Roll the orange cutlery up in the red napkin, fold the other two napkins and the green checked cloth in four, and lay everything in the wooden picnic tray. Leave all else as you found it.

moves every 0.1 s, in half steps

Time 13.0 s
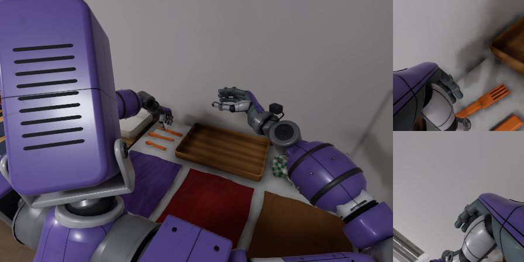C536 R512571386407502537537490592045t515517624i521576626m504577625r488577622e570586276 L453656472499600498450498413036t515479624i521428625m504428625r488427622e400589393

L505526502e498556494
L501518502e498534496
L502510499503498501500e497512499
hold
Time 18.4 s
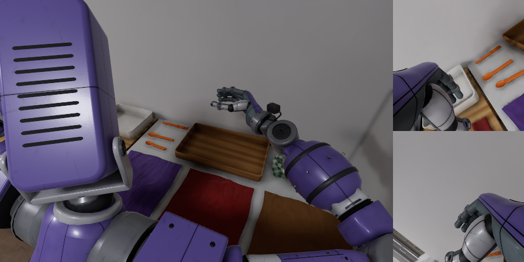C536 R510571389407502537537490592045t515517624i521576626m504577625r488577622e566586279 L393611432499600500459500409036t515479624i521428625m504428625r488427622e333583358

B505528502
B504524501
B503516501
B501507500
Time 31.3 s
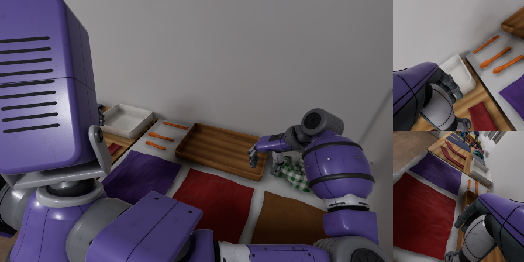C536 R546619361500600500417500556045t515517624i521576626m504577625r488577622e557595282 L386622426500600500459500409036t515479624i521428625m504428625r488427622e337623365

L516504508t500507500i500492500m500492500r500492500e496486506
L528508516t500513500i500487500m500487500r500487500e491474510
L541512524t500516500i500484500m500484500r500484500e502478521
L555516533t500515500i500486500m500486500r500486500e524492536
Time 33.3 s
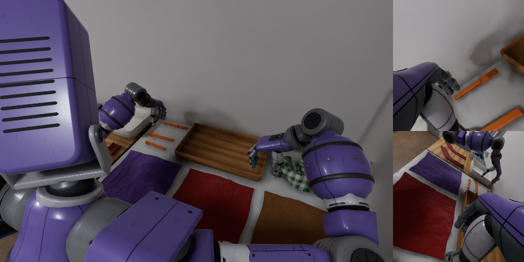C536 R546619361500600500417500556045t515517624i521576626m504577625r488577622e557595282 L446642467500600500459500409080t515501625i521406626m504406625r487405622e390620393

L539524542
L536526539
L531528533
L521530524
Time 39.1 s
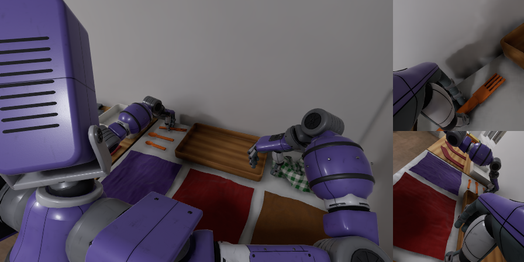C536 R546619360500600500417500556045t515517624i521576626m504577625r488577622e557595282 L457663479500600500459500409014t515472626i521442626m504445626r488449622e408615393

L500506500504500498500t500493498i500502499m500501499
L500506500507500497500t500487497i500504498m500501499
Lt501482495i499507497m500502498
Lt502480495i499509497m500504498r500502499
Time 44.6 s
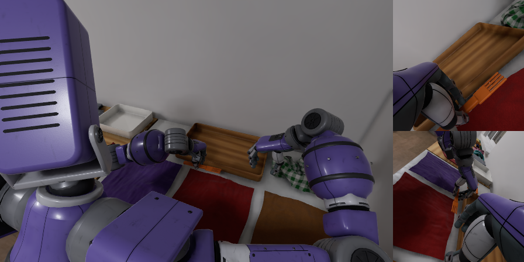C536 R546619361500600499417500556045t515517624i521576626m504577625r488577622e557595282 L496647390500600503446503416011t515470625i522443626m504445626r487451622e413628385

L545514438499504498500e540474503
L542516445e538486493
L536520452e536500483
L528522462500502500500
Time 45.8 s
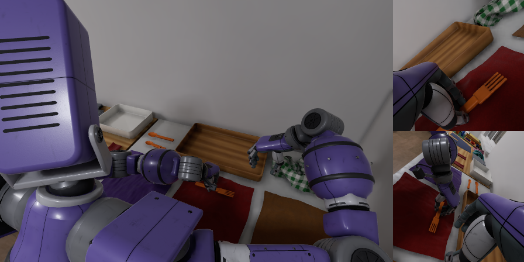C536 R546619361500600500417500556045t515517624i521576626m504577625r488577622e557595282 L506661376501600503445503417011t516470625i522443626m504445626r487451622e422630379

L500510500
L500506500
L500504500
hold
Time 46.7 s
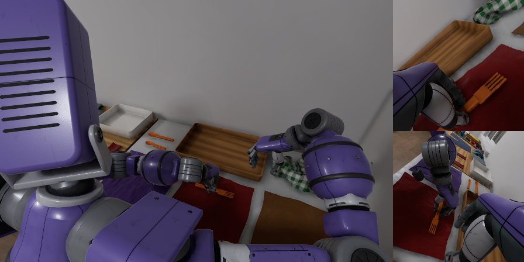C536 R546619361500600500417500556045t515517624i521576626m504577625r488577622e557595282 L506662376501600503445503417013t516472626i522442626m505445626r487451622e422631379

L500498500t500501500i500498500m500498500r500497500
L500498500t500501500i500498500m500497500r500496500
L500496500t500502500i500497500m500497500r500496500
L500494500t500506499i500492499m500490499r500489500
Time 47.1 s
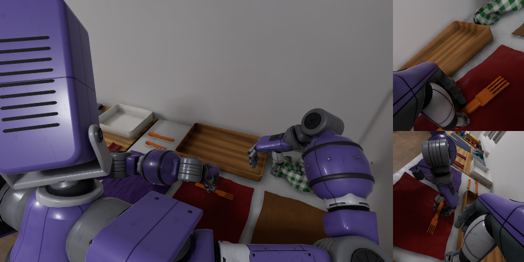C536 R546619361500600500417500556045t515517624i521576626m504577625r488577622e557595282 L506662376501600503445503417019t516474626i522439626m505441626r487446622e422630379

Li500491499m500488499r500484500
L500498500t500502499r500488500
Lm499496500r500492500
Li499499500
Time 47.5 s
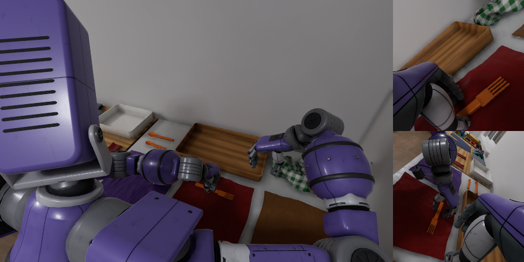C536 R546619361500600500417500556045t515517624i521576626m504577625r488577622e557595282 L506661376501600503445503417031t516477624i522431625m504430625r487431622e422630379

Lt499499500
L500498500
L500496500
L500492500
L498484501
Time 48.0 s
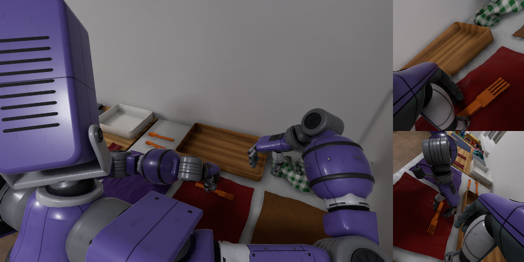C536 R546619361500600500417500556045t515517624i521576626m504577625r488577622e557595282 L506661376501600503445503417031t515476624i521431625m504431625r487430622e422630379

L498474501
L497468503500498500500e505482511
L492464508500496500500
L484464520
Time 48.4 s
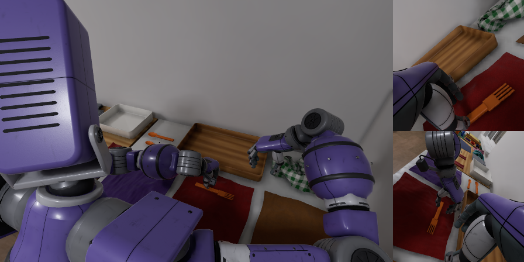C536 R546619361500600500417500556045t515517624i521576626m504577625r488577622e557595282 L506655377501600503445503416031t515476624i521431625m504431625r487430622e423627381

L476468532500498500500
L467474544500496500500
L457478557e454484530
L451482564500496500500e443468541
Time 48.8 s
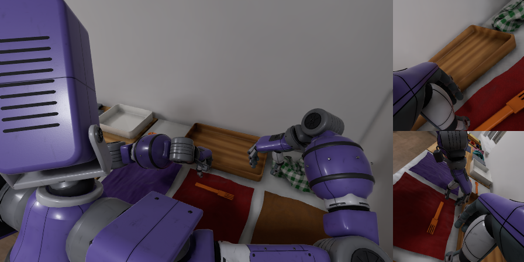C536 R546619361500600500417500556045t515517624i521576626m504577625r488577622e557595282 L498648386501600503448503415031t515476624i521431625m504431625r487430622e416624386

L448484567500496500500e438466539
L447482570500496500500
L446482573500496500500
L447484570498496501500
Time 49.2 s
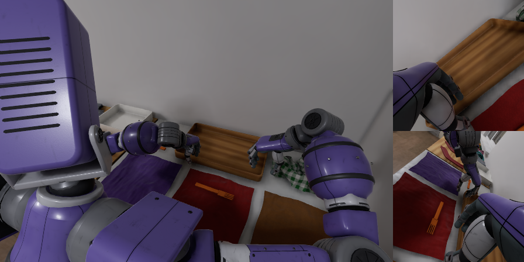C536 R546619361500600500417500556045t515517624i521576626m504577625r488577622e557595282 L487644402501600503450503413031t515476624i521431625m504431625r487430622e403619393

L448486567500496500500
L449486569500496500500
L447488570500496500500e447480509
L449492569500496500500e452488505
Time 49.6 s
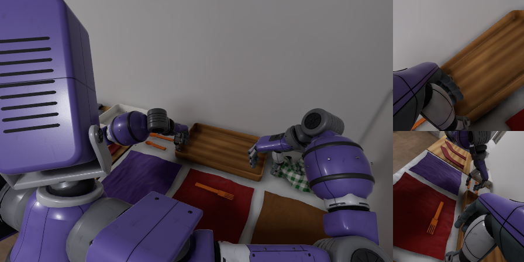C536 R546619361500600500417500556045t515517624i521576626m504577625r488577622e557595282 L476641417501600502453503412031t515476624i521431625m504431625r487430622e391616395

L452500568500496500500e461498499
L454508567500496500500
L456512566502496499500
L454516567503496501500
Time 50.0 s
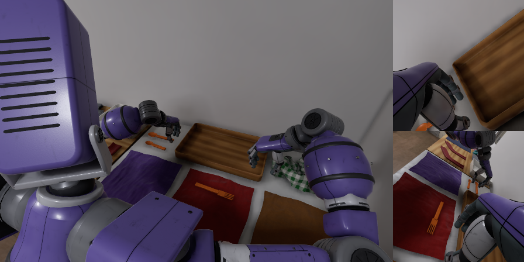C536 R546619361500600500417500556045t515517624i521576626m504577625r488577622e557595282 L466642431501600503455503411031t515476624i521431625m504431625r487430622e382615395

L455516564501496502500
L456518566500496500500
L458518565
L458518561500496500500
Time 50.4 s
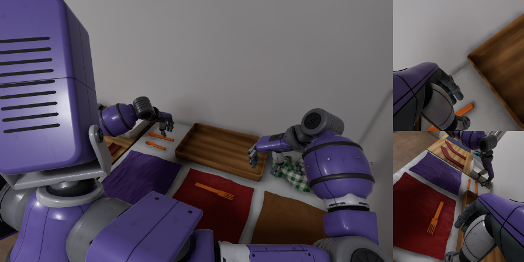C536 R546619361500600500417500556045t515517624i521576626m504577625r488577622e557595282 L457646445501600503457503410031t515476624i521431625m504431625r487430622e377615394

L459518558
L468520548502498499500
L475522539502498499500
L483526527e496500500
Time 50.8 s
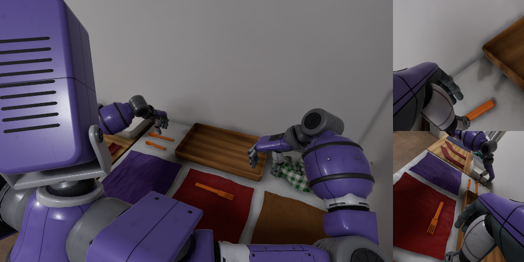C536 R546619361500600500417500556045t515517624i521576626m504577625r488577622e557595282 L450650455501600503459503409031t515476624i521431625m504430625r487430622e375615394

L491528515
L496528506
L498530501
L500526500
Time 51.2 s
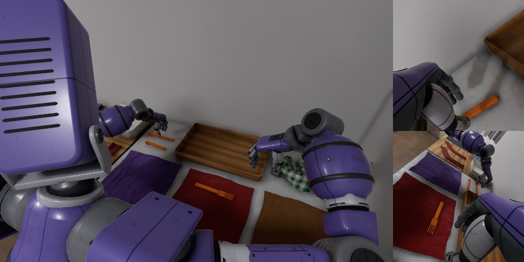C536 R546619361500600500417500556045t515517624i521576626m504577625r488577622e557595282 L448656459501600503459503409031t515476624i521431625m504430625r487430622e375616393

L500520500
L500512500
L500508500
hold
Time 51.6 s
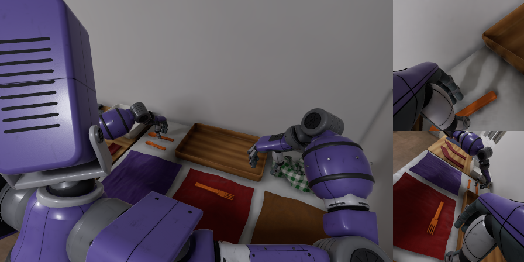C536 R546619361500600500417500556045t515517624i521576626m504577625r488577622e557595282 L448660459501600503459503409031t515476624i521431625m504431625r487430622e375618392

hold
hold
L500502500
L500504500
L500506500
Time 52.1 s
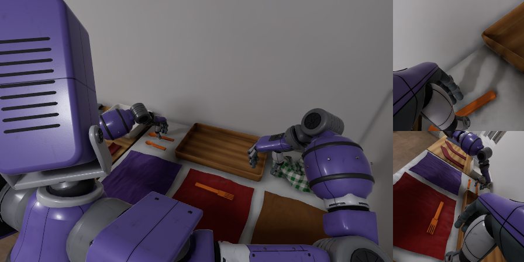C536 R546619361500600500417500556045t515517624i521576626m504577625r488577622e557595282 L448660459501600503459503409031t515476624i521431625m504431625r487430622e375618392

L500508500
L500510500
L502510499
L502510499
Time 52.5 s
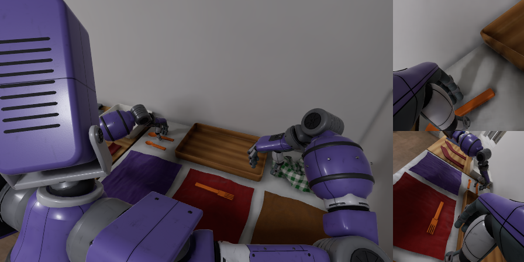C536 R546619361500600500417500556045t515517624i521576626m504577625r488577622e557595282 L448662458501600503459503409031t515476624i521431625m504431625r487430622e375619392

L500510500
hold
L500504500
hold
Lt500499500
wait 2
Lt500494500i500504500m500505500r500505500
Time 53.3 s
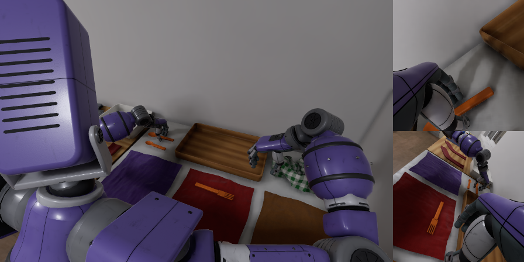C536 R546619361500600500417500556045t515517624i521576626m504577625r488577622e557595282 L448663458501600503459503409030t515476624i521431625m504431625r487430622e375619392

hold
Li500504500m500505500r500506500
Lt500494499i500504500m500505500r500506500
Li500504500m500505500r500506500
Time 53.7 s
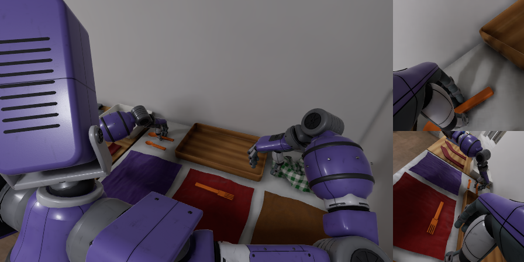C536 R546619361500600500417500556045t515517624i521576626m504577625r488577622e557595282 L448663458501600503459503409018t515470624i521437625m504438625r487438622e375619392

Lt500495500i500504500m500505500r500506500
Li500504500m500505500r500506500
Lt500501500i500504500m501500500r500506500
Li500505500m500499500r500501499
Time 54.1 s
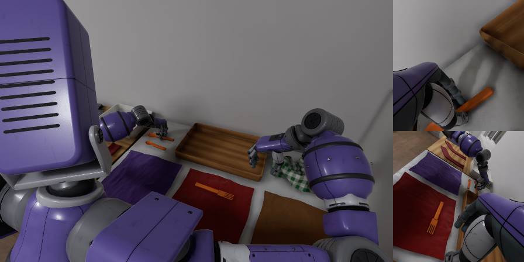C536 R546619361500600500417500556045t515517624i521576626m504577625r488577622e557595282 L448663459501600503459503409014t515470625i521441626m504441626r487444622e375619392

Lt501493498i500502499m500502499r500502499
Lt501486497i500503499m500504499
Lt502482495i500505497m500505498
Li500507497r501503499
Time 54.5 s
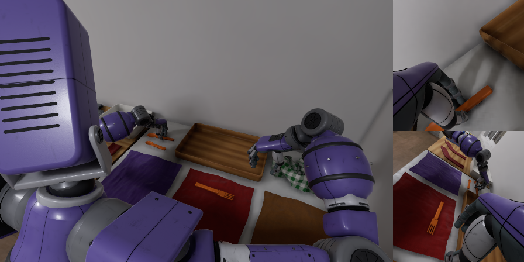C536 R546619361500600500417500556045t515517624i521576626m504577625r488577622e557595282 L448663458501600503459503409011t515467624i521440625m504441625r487444622e375619392

Li500508497m500505498
Lt501486496
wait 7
L500500500t500486496m501505498
L500498500
L500494500
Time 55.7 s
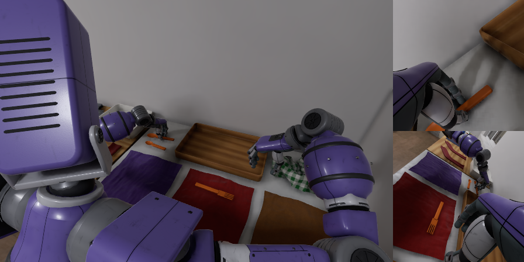C536 R546619361500600500417500556045t515517624i521576626m504577625r488577622e557595282 L448663458501600503459503409011t516467625i521440625m504442625r488445622e375619392

L500490500
L500486500
L500482500
L501478497
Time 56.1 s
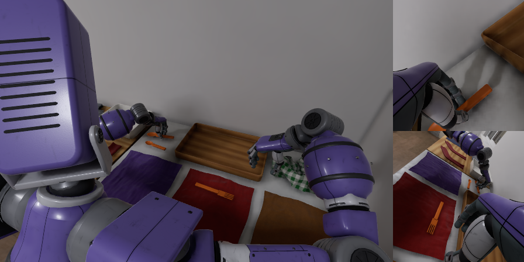C536 R546619361500600500417500556045t515517624i521576626m504577625r488577622e557595282 L448660458501600503459503409011t515467625i521440625m504441625r488446621e375618392

L504476494
L508472488
L510466483
L510462478
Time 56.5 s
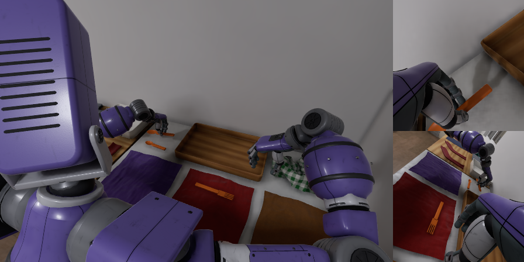C536 R546619361500600500417500556045t515517624i521576626m504577625r488577622e557595282 L449654456501600503459503409011t515467625i521440625m504441625r488446621e375617393

L510462476
L510468478e498484505
L509472481
L505480487
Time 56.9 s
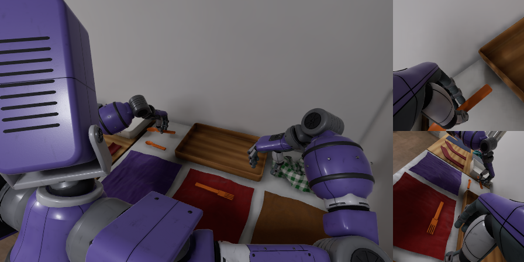C536 R546619361500600500417500556045t515517624i521576626m504577625r488577622e557595282 L452647451501600503459503409011t515467625i521440625m504441625r488446621e375614394

L503490492t499485495m500506497
L503494497
hold
hold
hold
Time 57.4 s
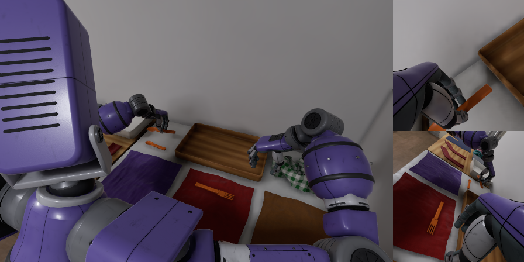C536 R546619361500600500417500556045t515517624i521576626m504577625r488577622e557595282 L452645450501600503459503409011t515467624i521440625m504442625r488446621e375613394

L504500494
L509498485
L519496473
L529494460500502500500
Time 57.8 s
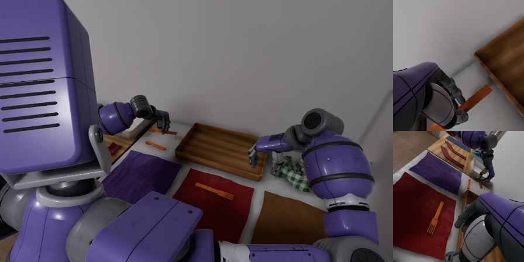C536 R546619361500600500417500556045t515517624i521576626m504577625r488577622e557595282 L455645446501600503459503409011t515467624i521440625m504442625r488446621e376614394

L537492443
L544490434500504500500
L548490428
L551490425498504501500
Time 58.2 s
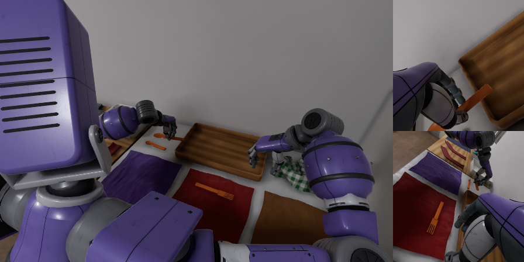C536 R546619361500600500417500556045t515517624i521576626m504577625r488577622e557595282 L464643431501600503457503410011t515467624i521440625m504442625r488446621e380616394

L551488425498504501500e541502505
L551488425500504500500e543500504
L550492427500504500500r499500500e548504501
L552496426500504500500e553508497
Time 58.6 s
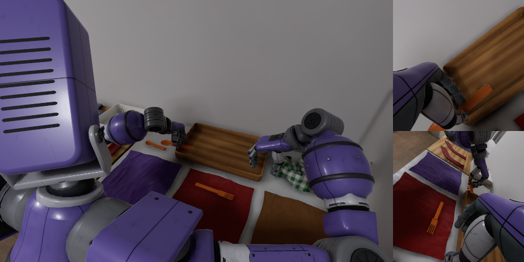C536 R546619361500600500417500556045t515517624i521576626m504577625r488577622e557595282 L475641415501600503455503411011t515467624i521440625m504442625r487446621e390617395

L549500430498504501500e554510495
L547504431e553510493
L547510431500502500500
L546512433500504500500
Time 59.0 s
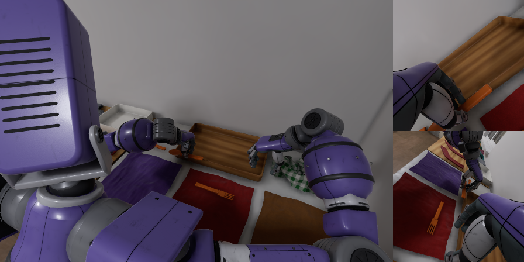C536 R546619361500600500417500556045t515517624i521576626m504577625r488577622e557595282 L485642400501600503453503412011t515467624i521440625m504441625r487446621e402619393

L548516432
L546516435500502500500e552498489
L546516433500502500500e550478496
L544514434500504500500e550472496
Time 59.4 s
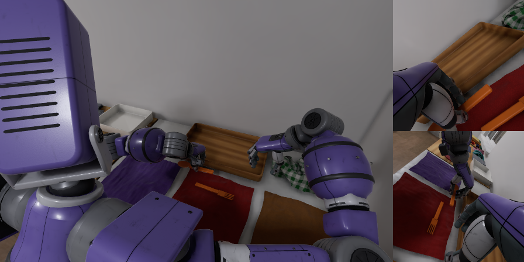C536 R546619361500600500417500556045t515517624i521576626m504577625r488577622e557595282 L495645385501600503451503413011t515467624i521440625m504441625r487446621e413619390

L546514433e556482488
L546516433
L542516439500502500500
L538518445500504500500
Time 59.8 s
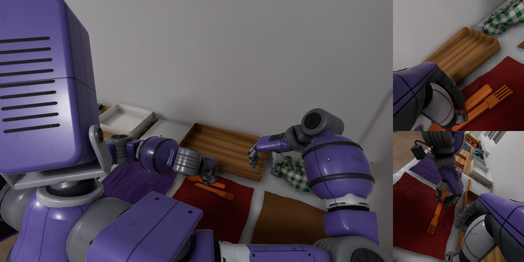C536 R546619361500600500417500556045t515517624i521576626m504577625r488577622e557595282 L504649372501600503449503414011t515467624i521440625m504441625r487446621e425618386

L530522457e533498482
L522526469e523486493
L512530482e512484502
L505532491e504486505
